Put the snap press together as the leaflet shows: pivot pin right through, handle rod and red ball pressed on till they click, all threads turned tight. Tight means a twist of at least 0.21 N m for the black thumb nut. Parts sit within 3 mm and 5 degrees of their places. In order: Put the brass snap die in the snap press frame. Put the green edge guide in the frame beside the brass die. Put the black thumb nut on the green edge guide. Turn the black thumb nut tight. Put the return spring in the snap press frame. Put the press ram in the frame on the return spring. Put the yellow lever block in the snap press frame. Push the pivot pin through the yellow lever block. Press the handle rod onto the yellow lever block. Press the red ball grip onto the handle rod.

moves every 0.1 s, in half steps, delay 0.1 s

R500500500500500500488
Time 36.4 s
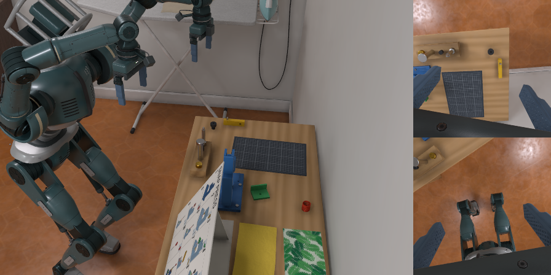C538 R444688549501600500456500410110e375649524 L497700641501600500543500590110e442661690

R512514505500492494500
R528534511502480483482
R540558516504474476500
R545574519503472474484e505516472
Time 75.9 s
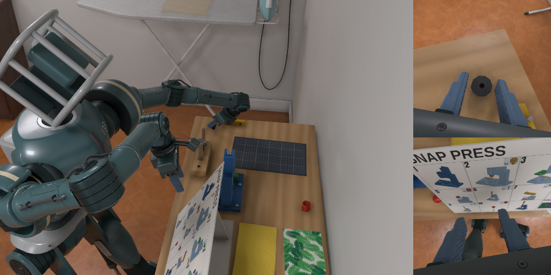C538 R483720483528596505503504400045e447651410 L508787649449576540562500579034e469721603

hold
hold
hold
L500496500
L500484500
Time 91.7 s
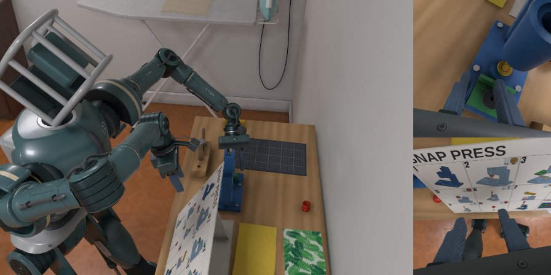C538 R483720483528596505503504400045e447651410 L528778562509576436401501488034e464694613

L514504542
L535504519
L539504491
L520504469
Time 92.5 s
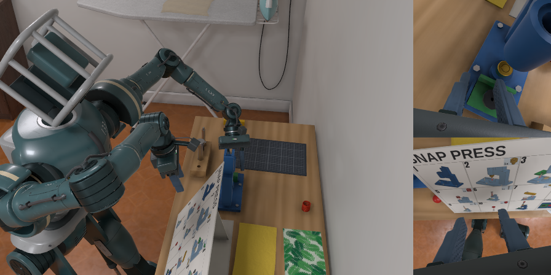C538 R483720483528596505503504400045e447651410 L529778562509576435401501488034e464694612

L490496512
L491496506
L486500503
L488506501
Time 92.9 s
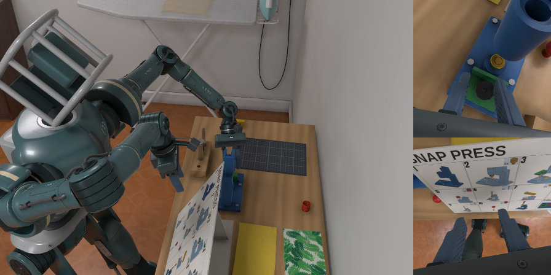C538 R483720483527596505503504400045e447651410 L526778565509576435401501488034e462692613

L496510501
L500514500
L500514500
L500510500
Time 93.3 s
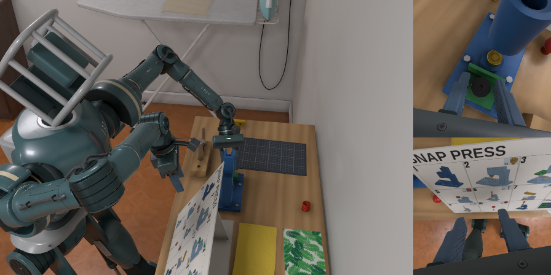C538 R483720483528596505503504400045e447651410 L524780565509576435401501487034e462692613

hold
L502502500
L502502500500500500466
hold
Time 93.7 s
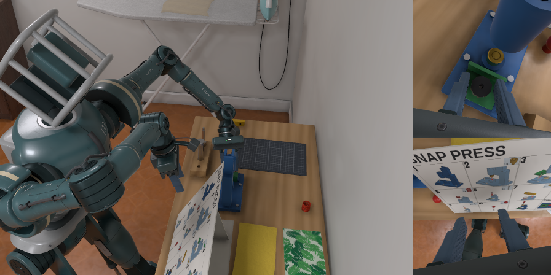C538 R483720483528596505503504400045e447651410 L524781565509576435401501488034e462692613

hold
hold
L500500502500502500500
L500500502500510500500
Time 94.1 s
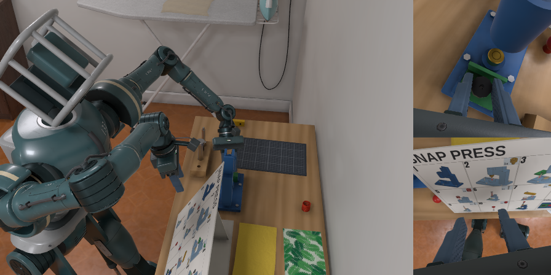C538 R483720483528596505503504400045e447651410 L524781565509576435401501488027e462693613

L498500502500520500500
L498500500500532500500
L498500502500538500500
L498500502500542500500
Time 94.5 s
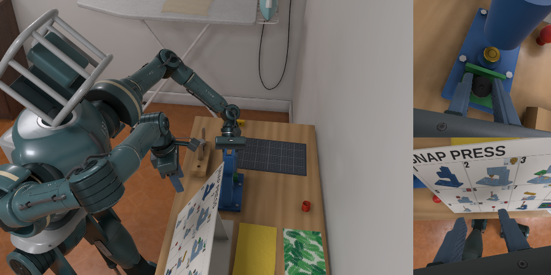C538 R483720483528596505503504400045e447651410 L524781565498576435400501504027e464695612

L498500502500542500500e531524483
L498500502500542498500
L498500500500542498500
L498500500500540500500
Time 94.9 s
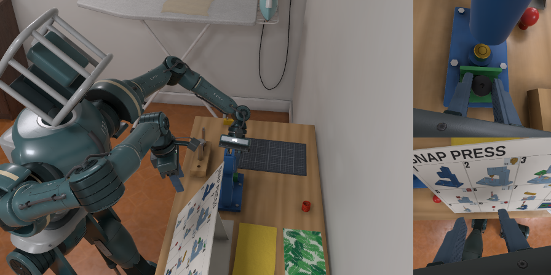C538 R483720483528596505503504400045e447651410 L524781565480576438405501532027e470700609

L498500500500536500500
L500500500500522500500
L500500498
hold
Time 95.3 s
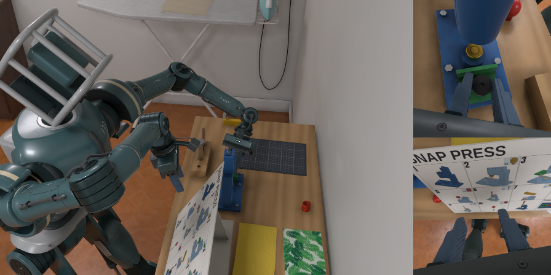C538 R483720483528596505503504400045e447651410 L523781565468576443413501550026e475704605

hold
hold
L500500498498504500510
hold
L500500500500502500500
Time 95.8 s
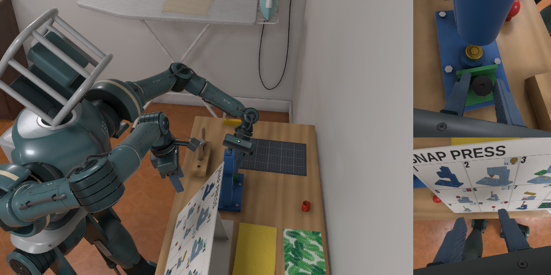C538 R483720483528596505503504400045e447651410 L523781565467575443414501551036e476704605

hold
L500498502
L504488509
L510476518
L517464529
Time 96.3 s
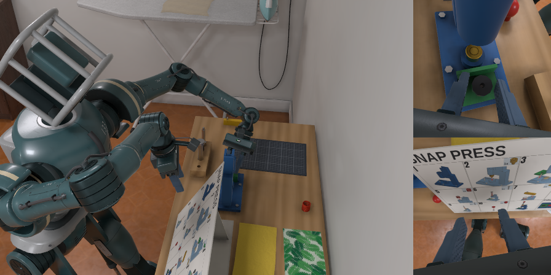C538 R483720483527596505503504400045e447651410 L524780566467576443414501551036e476704605

L523456532500498500500
L536460514502484502500
L551472491507468503500
L562484468509456502500
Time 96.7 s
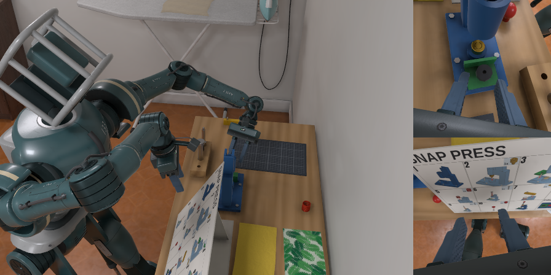C538 R483720483528596505503504400045e447651410 L529772571470576442412500547036e476702605

L568494456509452502505e514496491
L569500450509448502500
L567502450509446504500
L565504451509444504500
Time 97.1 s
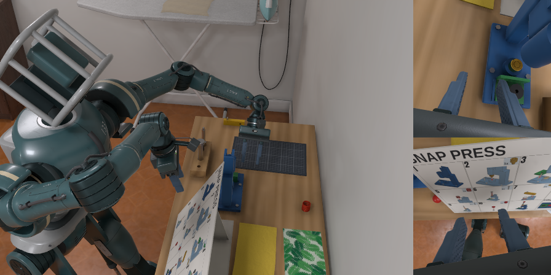C538 R483720483527596505503504400045e447651410 L543770562489579440401496514041e479702603

L563504453511442502500
L561506453511444504500
L559506454509444504500
L560510456509444504500
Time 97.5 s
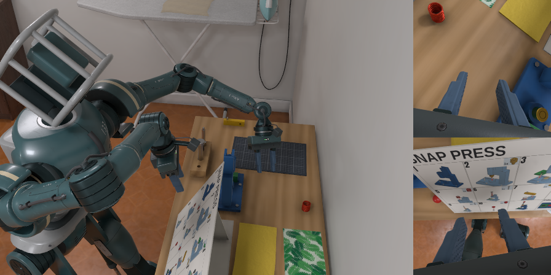C538 R483720483528596505503504400045e447651410 L557771552511584446404494472041e482703600

L562510455511444502500
L563512451511442504500
L563514451509444504500e545500447
L565516453509446504500e551498433
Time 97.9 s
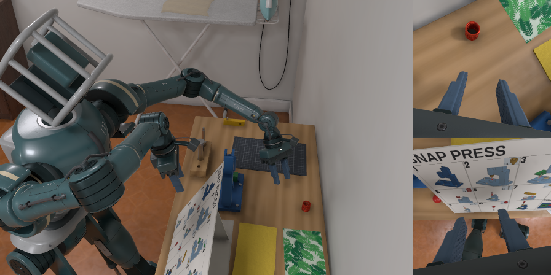C538 R483720483528596505503504400045e447651410 L570773542528587461424495435041e489704593

L565518453509450502500
L558528456509456502500
L548532467507462503500
L529522481504478501500
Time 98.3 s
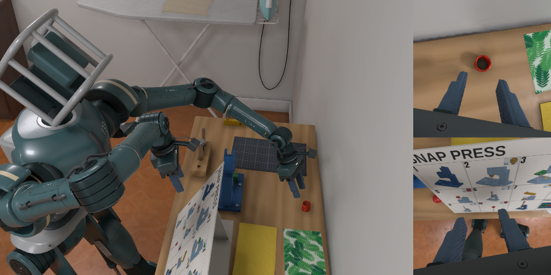C538 R483720483528596505503504400045e447651410 L584777532538590478452498412041e500705577

L509510494502492500500
L498502502500498500500
hold
L498502502
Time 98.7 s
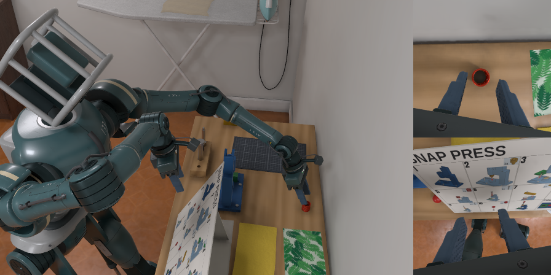C538 R483720483528596505503504400045e447651410 L588780529539591483461500408041e502707570

L497512503
L497522503
L500526502
L507524496
